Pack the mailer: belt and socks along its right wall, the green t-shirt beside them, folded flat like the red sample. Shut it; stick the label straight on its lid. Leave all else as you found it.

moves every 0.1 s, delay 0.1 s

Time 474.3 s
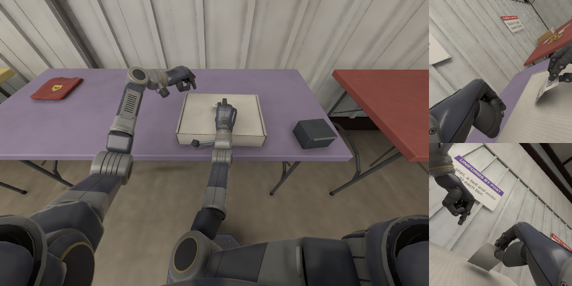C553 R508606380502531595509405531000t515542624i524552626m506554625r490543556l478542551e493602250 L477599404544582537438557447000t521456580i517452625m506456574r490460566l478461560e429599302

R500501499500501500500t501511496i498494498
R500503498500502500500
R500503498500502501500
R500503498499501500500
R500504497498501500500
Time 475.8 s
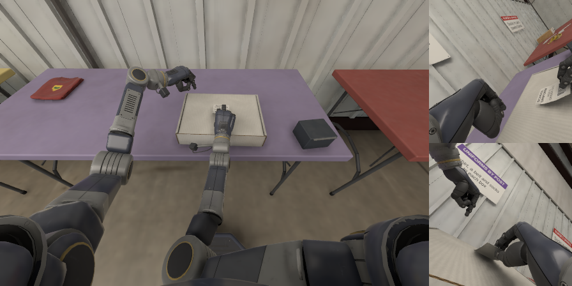C553 R507613378505541591511409541000t515542624i524552626m506554625r490543556l478542551e491599247 L477599404544582537438557447000t521456580i517452625m506456574r490460566l478461560e429599302

R500504498497500501500
R500504498497500501500
R501504499496500500500
R501504499496500500500
R501503499497500500500
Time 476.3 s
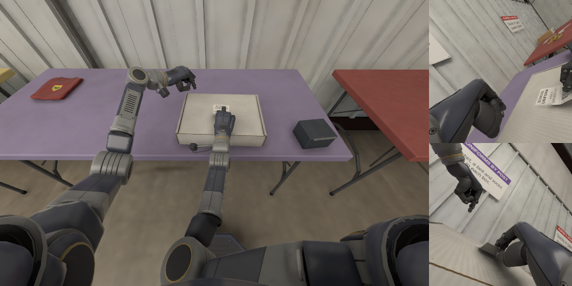C553 R507616377504547588511412547000t515542624i524552626m506554625r490543556l478542551e491599246 L477599404544582537438557447000t521456580i517452625m506456574r490460566l478461560e429599302

R501502499497500500500e502503500
R501501499
hold
hold
L502500499
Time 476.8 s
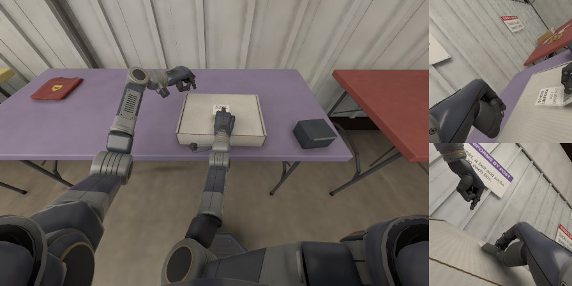C553 R507617377504550586511414550000t515542624i524552626m506554625r490543556l478542551e491599245 L477599404544582537438557447000t521456580i517452625m506456574r490460566l478461560e429599302

L505501498500502500500
L510502497500504500500e501496503
L515504496500505501500
L519507496499506501500
R502499499500499500500 L521507495499507501500
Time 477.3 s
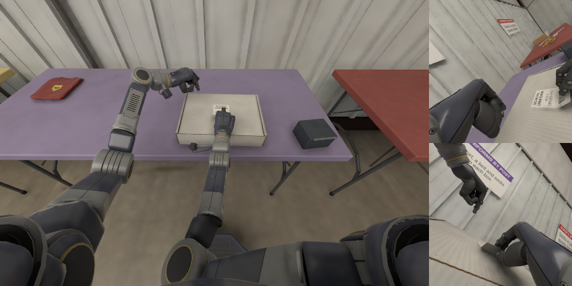C553 R507617377504550586511414550000t515542624i524552626m506554625r490543556l478542551e491599245 L482601403545582534434557451000t521456580i517452625m506456574r490460566l478461560e429598303

L521506495500508501500
L521507495500508501500
L522507495499508501500
R502499499 L521508495499507501500
R502499499500499501500 L520509495500506500500
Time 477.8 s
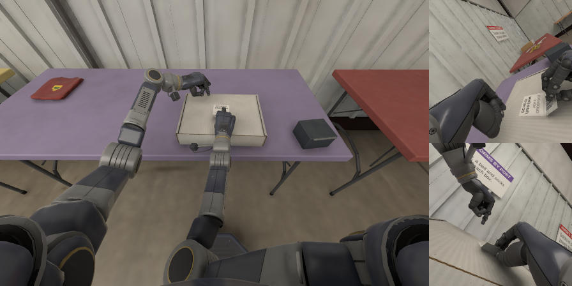C553 R507617377504550586510414550000t515542624i524552626m506554625r490543556l478542551e492601245 L493605401548584526426555460000t521456580i517452625m506456574r490460566l478461560e435596306

L519511496500504500500
L518511496
R502499499501500500500 L518512496
L517513496
R502500499 L514511497
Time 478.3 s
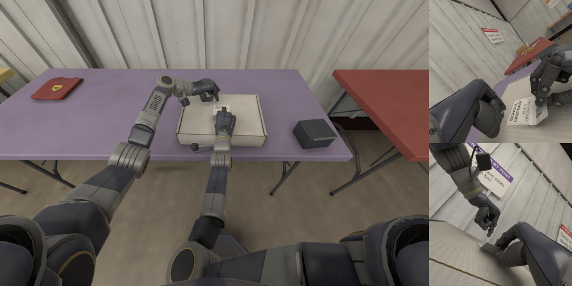C553 R508617377503550587510414549000t515542624i524552626m506554625r490543556l478542551e493602245 L503612399550584523425555464000t521456580i517452625m506456574r490460566l478461560e441596307

L510508497
L506503498
L502500498
hold
hold
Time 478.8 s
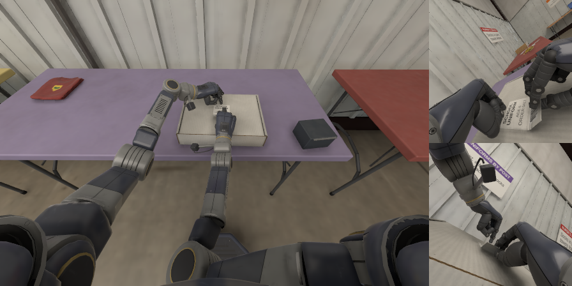C553 R508617377503550587510414549000t515542624i524552626m506554625r490543556l478542551e493602245 L507615399549584523425555464000t521456580i517452625m506456574r490460566l478461560e443598306

R501499499500499500500
L501500499
R501499499500500500500 L501501499
L501502499
L500503499
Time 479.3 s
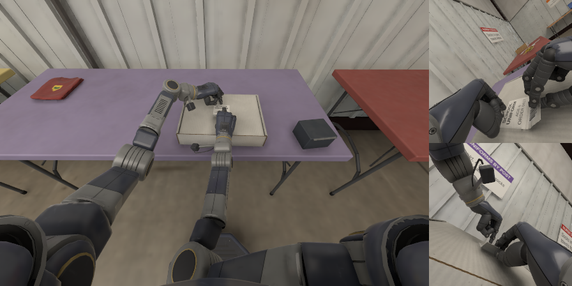C553 R508617377502550586510414550000t515542624i524552626m506554625r490543556l478542551e493603245 L507616399549584523425555464000t521456580i517452625m506456574r490460566l478461560e443598306

L500504499
L501504499
L501503498
L501503498
L501504499
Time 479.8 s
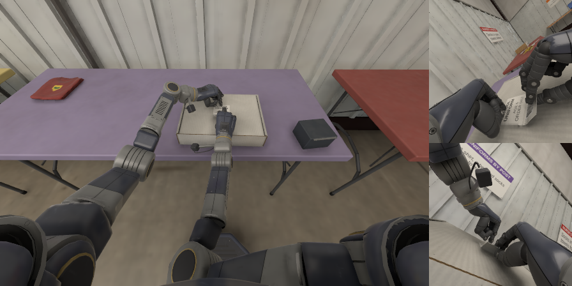C553 R508617377502550587510414550000t515542624i524552626m506554625r490543556l478542551e493603245 L507618399550584523425555464000t521456580i517452625m506456574r490460566l478461560e444599306

L501504499
L501503499500500501500
L501502499
hold
L500501498
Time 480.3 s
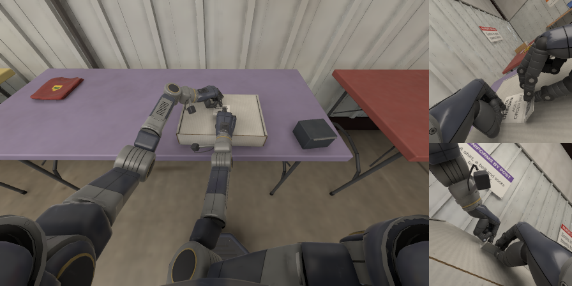C553 R508617377502550586510414550000t515542624i524552626m506554625r490543556l478542551e493603245 L507619399549584523424554464000t521456580i517452625m506456574r490460566l478461560e444599306

hold
hold
Rt501508497i499496498m499496498 L501501499i500501500
Rt500503499i500499499m500499499
R501497499t500499500i500501500m500501500
Rt500498500i500502500m500502500
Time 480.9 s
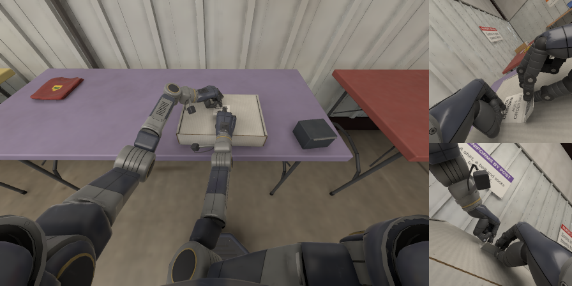C553 R508617377502550586510414550000t515541624i524552625m506554625r490543556l478542551e493603245 L507619399549584523424554464000t521456580i517452625m506456574r490460566l478461560e444599306

R501497498t500497500i500504500m500504500
R500497498t500496499i500505500m500505500
R500497497t500495499i500508500m500505500r500498504l500498504
R500497495t500495499i500506500r500499503l500499503
R500498493i500503500m500502501r500498507l501498506
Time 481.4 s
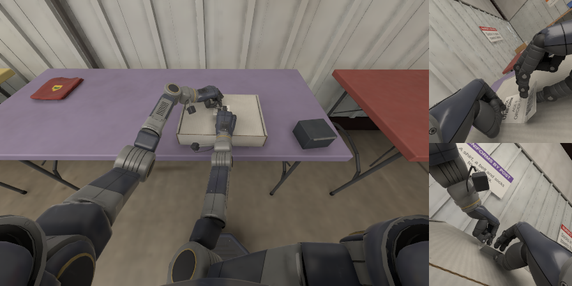C553 R508616377502550587510414550009t515534625i524558625m506559625r490543557l478542551e493603244 L507619399549584523424554464000t521456580i517453624m506456574r490460566l478461560e444599306

R500498492r500500504l501500503
R500498490r500500504l500500503 Li500498501
R500499489t500502500r500500502l500500502
R500499489t500503500r500500502
R500499488t501504500
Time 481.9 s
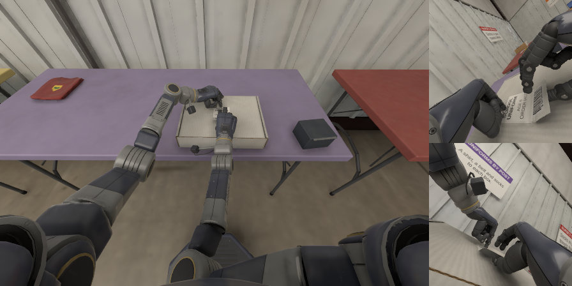C553 R508616373502550587510414550016t515529624i524561625m506561626r490541563l478540557e493603241 L507619399549584523424554464000t521456580i518453624m506456574r490460566l478461560e444599306

R499499489t501504499r500500502l500500501
R499499491r500499501 Li499499500
R500499493r500499501
R501500495t500501500l501499501 Li500501500
Li500501500
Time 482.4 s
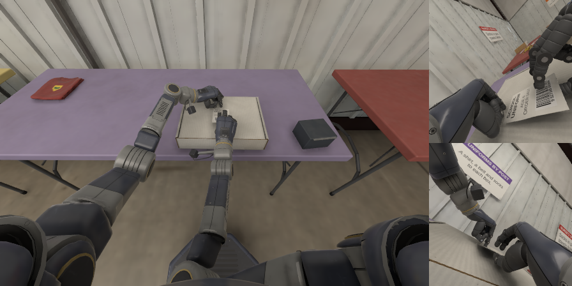C553 R508615369502550587510414550012t516534624i524561625m506561626r490541566l478540559e493601236 L507619399549584523424554464000t521456580i517451625m506456574r490460566l478461560e444599306

hold
Rt499499500
hold
Li500499500
Rt500499501
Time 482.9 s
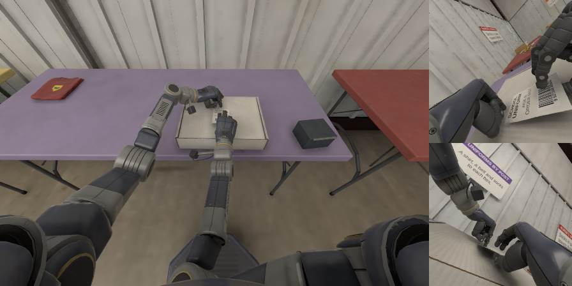C553 R508615368502550587510414550012t515534624i524561625m506561626r490540566l479539560e493601236 L507619399549584523424554464000t521456580i517452625m506456574r490460566l478461560e444599306

hold
L500500499i499498501
L500498498
L500495497
L500492496
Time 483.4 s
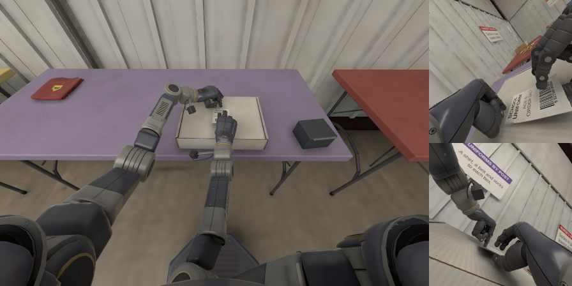C553 R508615368502550587510414550013t515533625i524561625m506561626r490540566l479539560e493601236 L507619399549584523424554464000t521456580i517452625m506456574r490460566l478461560e444599306

L500492493i500501500
L501495491e493505496
Rt500500499 L501496491e493505495
L501497490
L501499490
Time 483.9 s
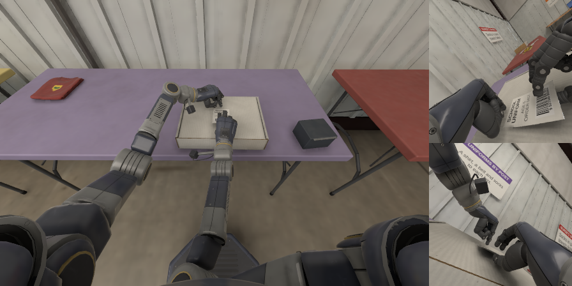C553 R508615368502550587510414550013t515533625i524561625m506561626r490540566l479539560e493601236 L507616395549584523424554464000t521456580i517453624m506456574r490460566l478461560e441601304

L501500490
L501501490
L501501490
L500503492
L500504494
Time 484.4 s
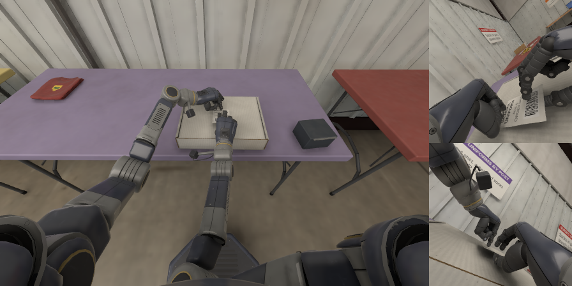C553 R508615368502550587510414550013t515533624i524561625m506561626r490540566l479539560e493601236 L507617390549584523424554464000t521456580i517453624m506456574r490460566l478461560e439606300

Rt500500501 L501505496
L501504498
Rt501500501 L501502499
hold
hold
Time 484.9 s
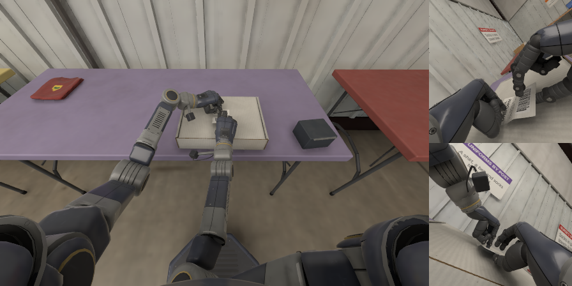C553 R508615368502550587510414550013t515532625i524561625m506561626r490540566l479539560e493601236 L507619389549584523424554464000t521456580i517453624m506456574r490460566l478461560e439608299

hold
Rt500501499 L501500499
L501501499i500498500
L501502499
L501503499
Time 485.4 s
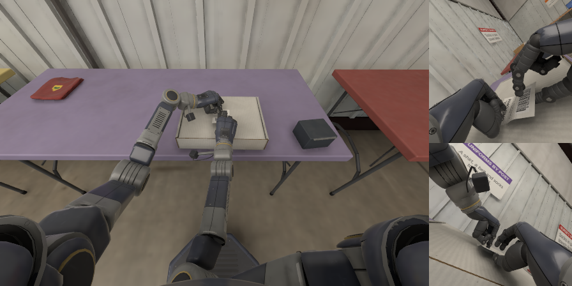C553 R508615368502550587510414550013t516533625i524561625m506561626r490540566l479539560e493601236 L507619389549584523424554464000t521456580i517453624m506456574r490460566l478461560e439608299

Rt499500500 L501505498501500500500i499497501
L501506498
L501507499i499497501
Rt499500500 L501508499
L502509499
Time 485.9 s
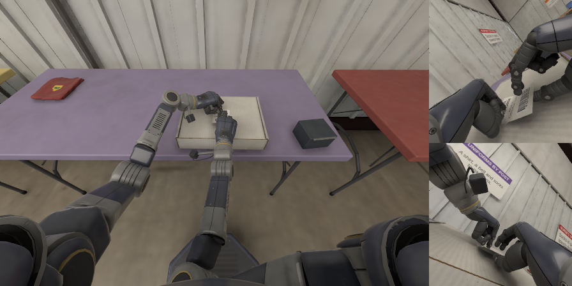C553 R508615368502550587510414550012t515533624i524561625m506561626r490540566l479539560e493601236 L507620389550583525425555464000t521456580i517451625m506456574r490460566l478461560e439608299

Rt500499500
Li500501500
L502509500499500501500
hold
hold
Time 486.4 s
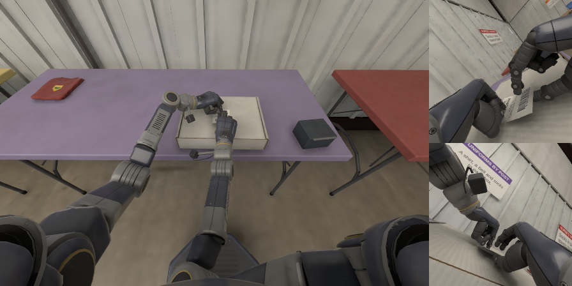C553 R508615369502550587510414550013t515532624i524561625m506561626r490540566l479539560e493601237 L507620389550583525425556464000t521456580i517451625m506456574r490460566l478461560e439608299

hold
Rt499501500 Li500501500
Li500502499
hold
L502509499
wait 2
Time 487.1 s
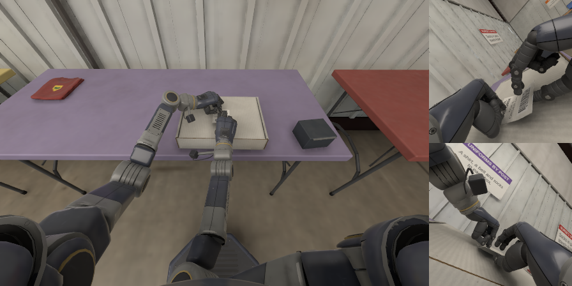C553 R508615368502550587510414550013t515533624i524561625m506561626r490540566l479539560e493601237 L507620389550583525425556464000t521456580i517453624m506456574r490460566l478461560e439608299

hold
hold
hold
R501500500499500500500
R501499501496500500500
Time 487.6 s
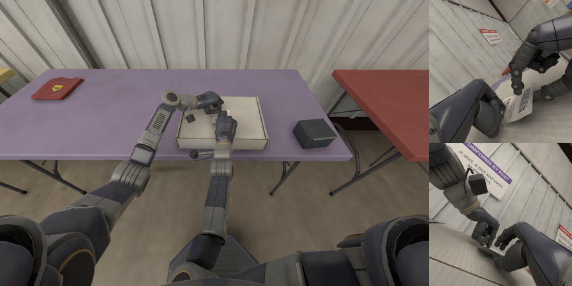C553 R508615368502550587510414550013t515533624i524561625m506561626r490540566l479539560e493601237 L507620389550583525425556464000t521456580i517453624m506456574r490460566l478461560e439608299

R501499501493500500500 Li500499500
R501500501491500500500
R502499501490500501500
R502498501489500501500t500499500
R502499500489501500500 Li500499500
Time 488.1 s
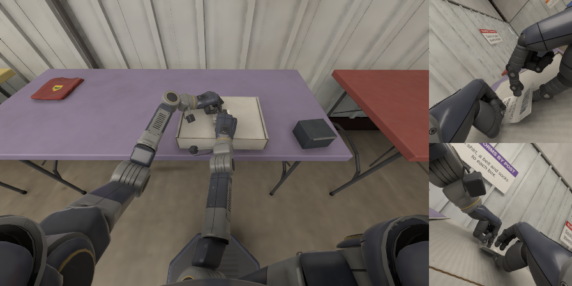C553 R508615369502560580510420559012t515533624i524561625m506561626r490540566l479539560e498608236 L507620389550583525425556464000t521456580i517452624m506456574r490460566l478461560e439608299

R502500499489501500500
R500500498490500500500e510508509
R500500497492499500500 Li500498500
R500499495494499501500
R500499494 Li499498500
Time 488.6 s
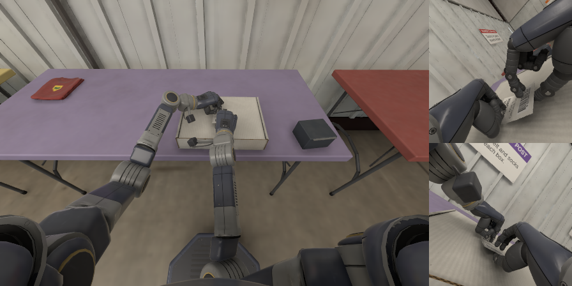C553 R508616368502575566510434574013t515533624i524561625m506561626r490540566l479539560e508618240 L507620389550583525425556464000t521456580i517452624m506456574r490460566l478461560e439608298

R500500495 Li499498500
R501500495 Li499497500
R501500495e505504497
R501500495e508506498 Li499496501
R501500495e508506498 L502509499
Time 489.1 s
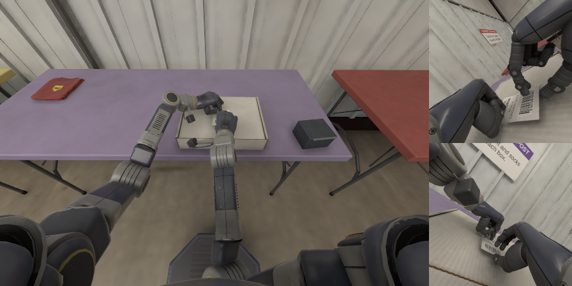C553 R508616365502577564510436576013t515532624i524561625m506561626r490540566l479539560e510619239 L507620389550583525425556464000t521456580i517452625m506456574r490460566l478461560e439608299

R501500497e505504499 Li499496501
Re501501500 Li499495501
hold
Li499494501
hold
Li499493501
hold
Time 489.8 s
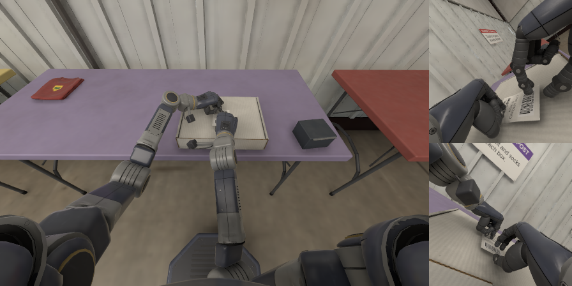C553 R508616364502577564510436576013t515532624i524561625m506561626r490540566l479539560e512621238 L507620389550583525425556464000t521456580i517451625m506456574r490460566l478461560e439608299

R500501501
hold
R501500500 Li499493501
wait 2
R501497499
R501493497 Li498493501
R501489496
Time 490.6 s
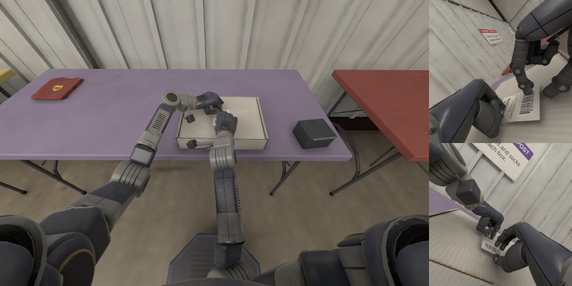C553 R507615364502577564510436576013t515532624i524561625m506561626r490540566l479539560e512620238 L507620389550583525425556464000t521456580i517450625m506456574r490460566l478461560e439608299

R501486495 Li498492501
R501485494
R500486494
R501489496
R501492497
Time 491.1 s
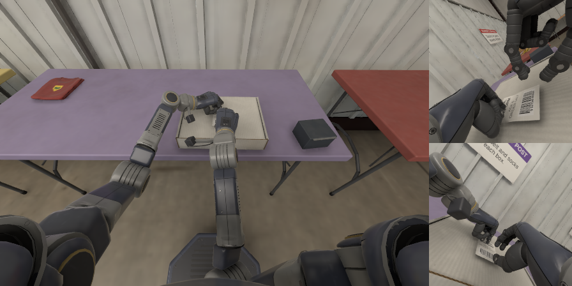C553 R507608361502577564510436576013t515532624i524561625m506561626r490540566l479539560e510619238 L507620389550583525425556464000t521456580i517450625m506456574r490460566l478461560e439608299

R501495498
hold
hold
hold
R507501502500501499500
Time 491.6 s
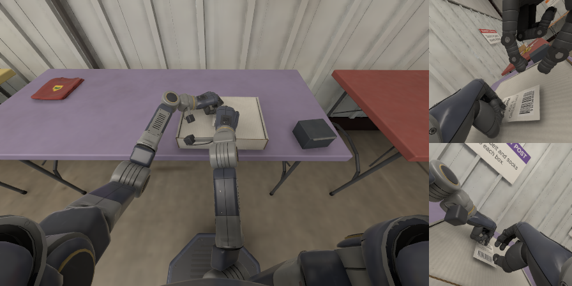C553 R507606360502577564510436576013t515532624i524561625m506561626r490540566l479539560e509619238 L507620389550583525425556464000t521456580i517450625m506456574r490460566l478461560e439608299

R513501503500503499500
R518500505500504499500
R522500506500504499500
R524500506500505498500
R525500506499505498500
